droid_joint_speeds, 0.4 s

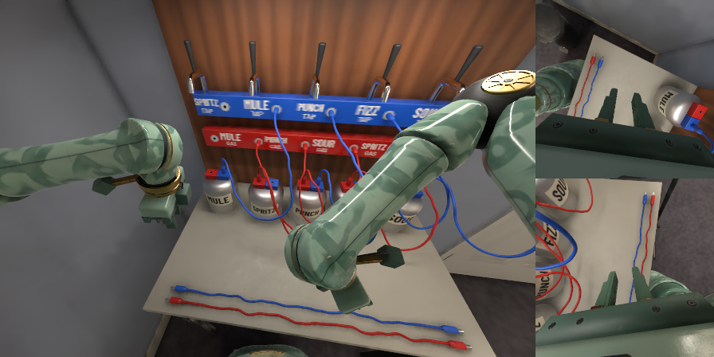R joints 110 15 -121 140 126 -109 53, 253 -177 196, 7 -50 -86, -98 -20 4, 27. L joints 90 47 -82 127 133 -135 41, 380 217 256, 6 20 -98, 100 5 7, 27. Torso joints 374. Base. Camera 136 -1 615, 72 -1 -69, -2 -100 0

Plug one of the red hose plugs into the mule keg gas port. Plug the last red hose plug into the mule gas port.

[-0.40, 0.19, -0.71, -0.12, -0.40, -0.12, 0.45, 0.81, -0.02, -0.55, -0.87, -0.10, -0.21, -0.29, 0.58, 0.76, -0.003, 0.000, 0.000, 0.000]
